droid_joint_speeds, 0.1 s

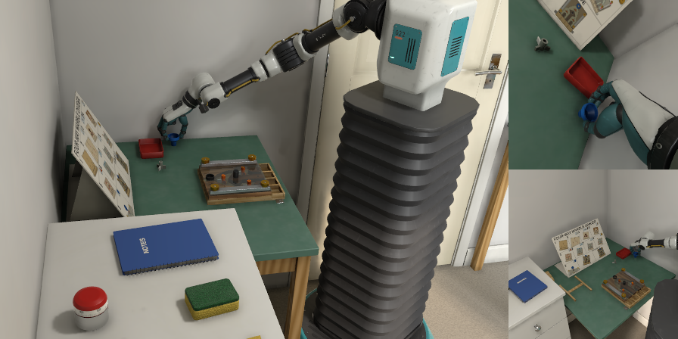R joints -9 54 57 42 -28 12, 287 -732 41, -10 -16 -98, 87 -50 0, 35, tips 15 21 124, 24 71 126, 6 71 125, -10 40 62, -21 40 55. Torso joints 452. Base. Camera 1473 763 978, -64 -59 -49, -70 71 6

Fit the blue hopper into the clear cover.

[0.00, 0.00, 0.00, 0.00, 0.00, 0.00, 0.79, 0.000, 0.000, 0.000, 0.000, 0.000, 0.000, 0.000, 0.000, 0.000, 0.000, 0.001, -0.018, -0.005, -0.001, -0.016, 0.000, 0.000, 0.000, 0.00]
